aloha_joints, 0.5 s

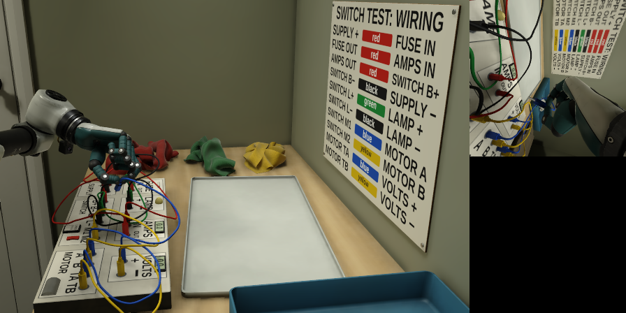R joints -26 59 123 -11 -100 44, 277 -553 157, -38 -68 -62, 84 -54 8, 0, tips 16 37 106, 20 51 108, 6 45 63, -10 43 56, -22 42 51. Torso joints 348. Base. Camera -321 -1237 503, 78 55 -31, 57 -82 0
[-0.462, 1.038, 2.151, -0.191, -1.742, 0.773, 0.00, 0.016, 0.037, 0.106, 0.020, 0.051, 0.108, 0.006, 0.045, 0.063, -0.010, 0.043, 0.056, -0.022, 0.042, 0.051, 0.348, 0.000, 0.000, 0.000]

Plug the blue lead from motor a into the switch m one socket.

[-0.432, 0.665, 2.091, -0.614, -1.615, 0.365, 0.00, 0.018, 0.049, 0.099, 0.021, 0.040, 0.100, 0.006, 0.045, 0.063, -0.010, 0.043, 0.056, -0.022, 0.042, 0.051, 0.348, 0.000, 0.000, 0.000]
